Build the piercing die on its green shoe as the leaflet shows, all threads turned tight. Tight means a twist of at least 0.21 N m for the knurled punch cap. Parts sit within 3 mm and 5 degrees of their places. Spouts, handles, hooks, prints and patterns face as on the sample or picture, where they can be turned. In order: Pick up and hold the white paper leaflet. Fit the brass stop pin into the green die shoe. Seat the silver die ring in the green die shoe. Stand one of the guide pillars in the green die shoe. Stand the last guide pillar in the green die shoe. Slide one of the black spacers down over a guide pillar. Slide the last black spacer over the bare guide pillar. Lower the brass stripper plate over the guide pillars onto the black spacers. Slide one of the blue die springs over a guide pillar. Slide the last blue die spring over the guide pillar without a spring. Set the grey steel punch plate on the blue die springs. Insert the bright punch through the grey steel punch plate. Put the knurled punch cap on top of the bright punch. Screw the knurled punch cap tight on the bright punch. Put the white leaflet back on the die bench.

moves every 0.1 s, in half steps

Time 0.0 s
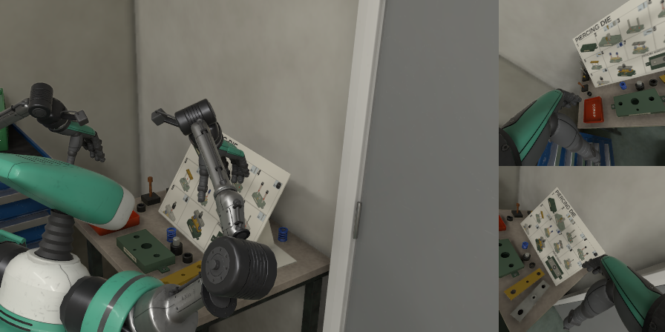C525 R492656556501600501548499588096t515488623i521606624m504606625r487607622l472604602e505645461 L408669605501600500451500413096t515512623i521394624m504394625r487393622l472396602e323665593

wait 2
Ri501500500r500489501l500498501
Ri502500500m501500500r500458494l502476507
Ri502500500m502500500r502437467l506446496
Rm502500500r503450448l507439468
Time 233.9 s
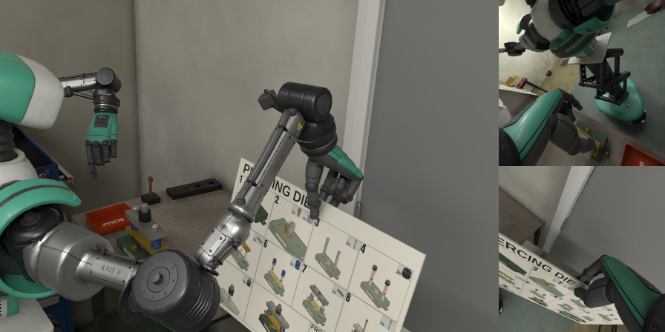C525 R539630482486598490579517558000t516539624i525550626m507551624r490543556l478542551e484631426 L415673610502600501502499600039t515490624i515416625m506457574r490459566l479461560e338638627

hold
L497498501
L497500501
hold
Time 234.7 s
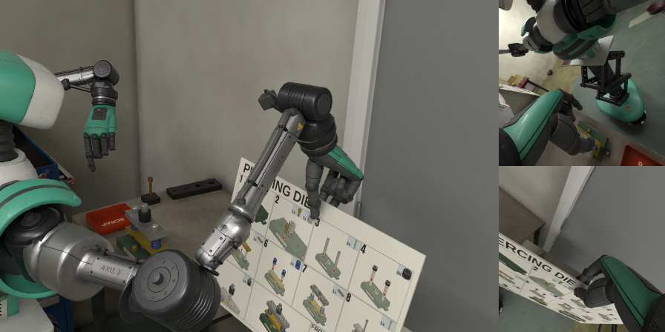C525 R539630482486598490579517558000t516539624i525550626m507551624r490543556l478542551e484631426 L415667610501600501501499600039t515490624i515416625m506457574r490459566l479461560e337637627

L498476499
hold
hold
hold
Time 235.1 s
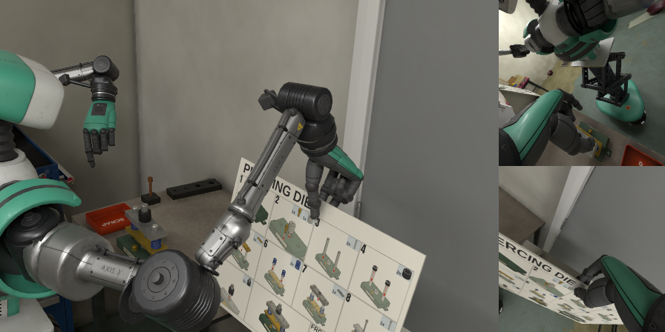C525 R539630482486598490579517558000t516539624i525550626m507551624r490543556l478542551e484631426 L415665610501600501501499600039t515490624i515416625m506457574r490459566l479461560e338636627

B501502500
B507510500
B515523501
L499502511 B523535501
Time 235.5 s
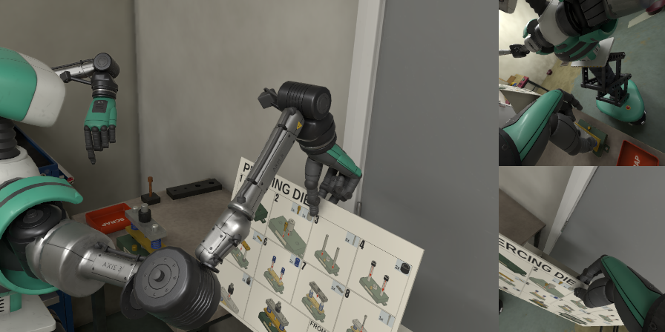C525 R539630487486599491579517559000t516539624i525550626m507551624r490543556l478542551e484631431 L414664616501600502501498600039t515490624i515416625m506457574r490459566l479461560e338636632

L498506519 B528543501
B530547501
B530547501
B526541501
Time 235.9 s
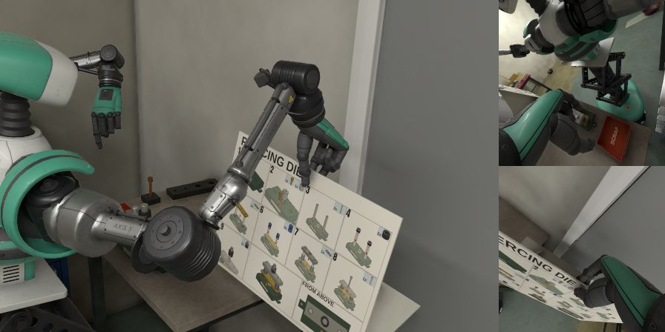C525 R538630515486598489579518559000t516539624i525550626m507552625r490543556l478542551e483631455 L412665643501600500501500600039t515490624i515416625m506457574r490459566l479461560e336636655

B520531501
B512519501
Rt510536480m497484490
hold
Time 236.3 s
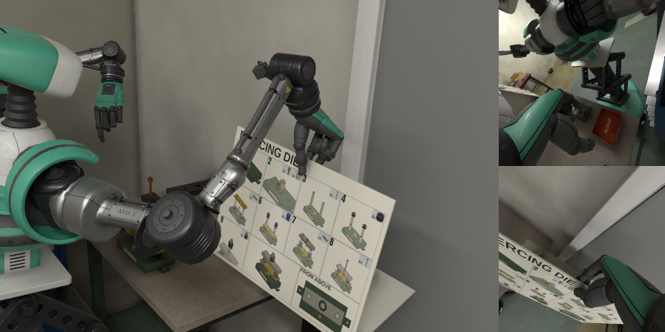C525 R537630524486598489579518559000t516539624i525550626m507551624r490543556l478542551e483631466 L412666651501600500500500600039t515490624i515416625m506457574r490459566l479461560e335636667

hold
hold
Rt509536480i492478489m498486491
hold
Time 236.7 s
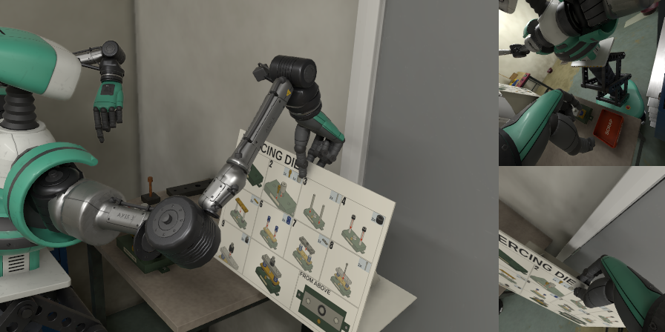C525 R537630522486598489579517559000t517539624i525550626m506551624r490543556l478542551e483631465 L412665650501600501501499600039t515490624i515416625m506457574r490459566l479461560e335636666

hold
Rm499487492
hold
hold
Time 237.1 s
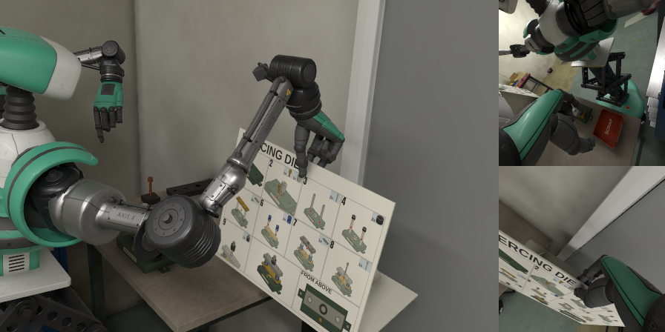C525 R537630522486598490579517559000t516539624i524550626m505551624r490543556l478542551e483631466 L412665649501600501501499600039t515490624i515416625m506457574r490459566l479461560e335636666

R486500520t509536480i492478488m500488493
R473504545500502500500
R458506567i492477488m501489494
R448510580500502500500t509536480m502492496
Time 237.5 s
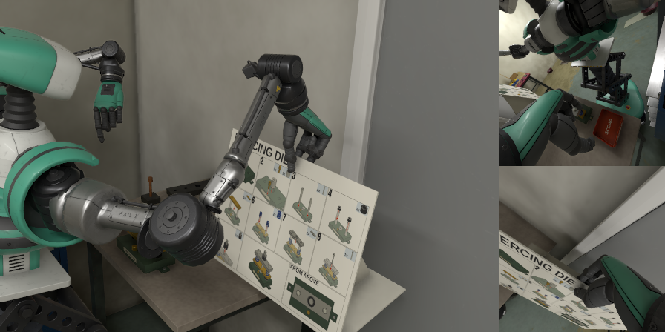C525 R531632532486598490579517558000t516539624i525551626m506551624r490543556l478542551e484632467 L412665650501600501501499600039t515490624i515416625m506457574r490459566l479461560e335636666

R443512586500504500500m501490495
R443512591m498486491
R443512591500502500500e519490540
R443514591500504500500e519486544
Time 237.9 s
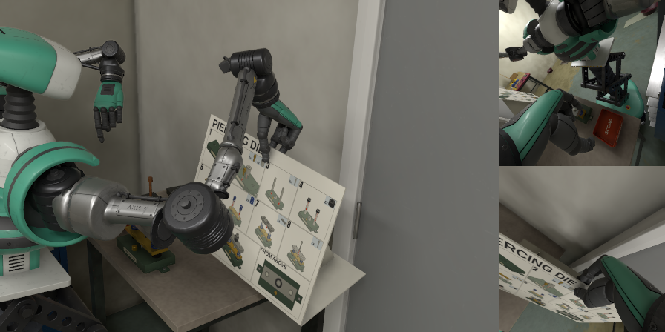C525 R519635552486598490581518556000t516539624i524550626m506552625r490543556l478542551e488630475 L412665650501600501501499600039t515490624i515416625m506457574r490459566l479461560e335636666

R443512591
R443512591500502500500
R445512591502502501500
R449514593502504501500m499487493
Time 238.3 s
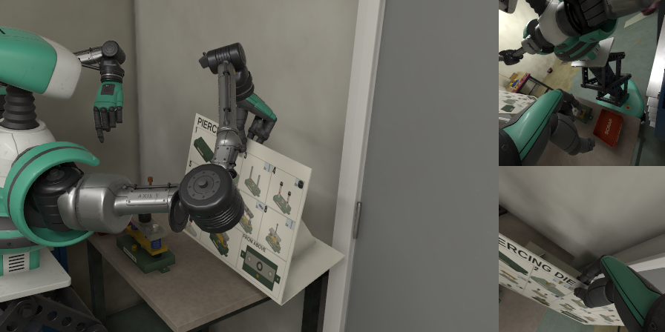C525 R508639572486598490582517555000t516539624i524550626m506551624r490543556l478542551e493628488 L412665650501600501501499600039t515490624i515416625m506457574r490459566l479461560e335636666

R452512595
R458512597500502500500e510486584
R463512600500504500500t509536480m503491495e504482588
R469512602e497486593
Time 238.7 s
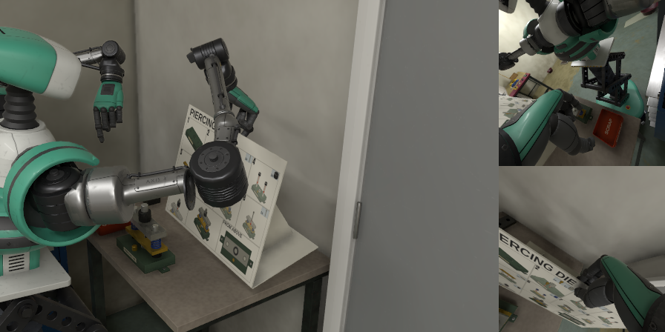C525 R499642594485598490583518552000t516539624i524550626m505552625r490543556l478542551e495625506 L412665650501600501501499600039t515490624i515416625m506457574r490459566l479461560e335636666

R471512601502502501500e491490591
R473514602502502501500t508535481m499486493e485490590
R474514600502504501500m498485491
R475516594
